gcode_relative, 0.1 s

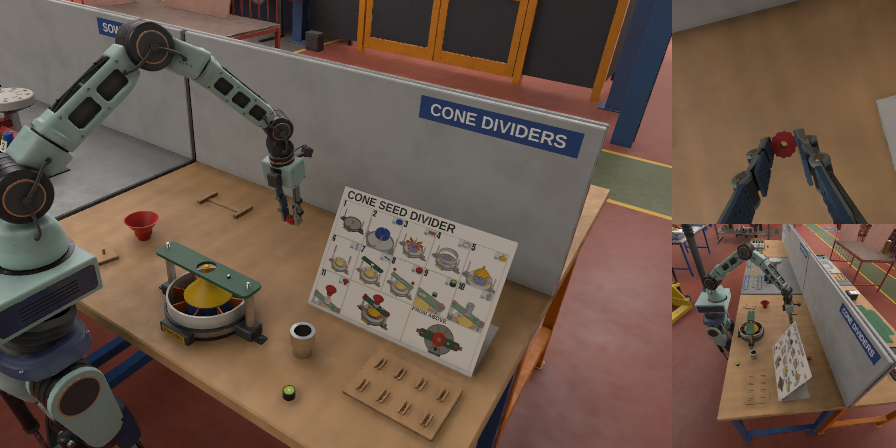R 623 -183 962, 21 -1 -98, 3 -100 1, 30. Base. Camera -395 -971 1714, 72 46 -52, 56 -83 5

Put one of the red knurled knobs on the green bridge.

G91 G1 X-21.2 Y-8.2 Z6.9 A0.1 B0.2 C4.0 S20.0
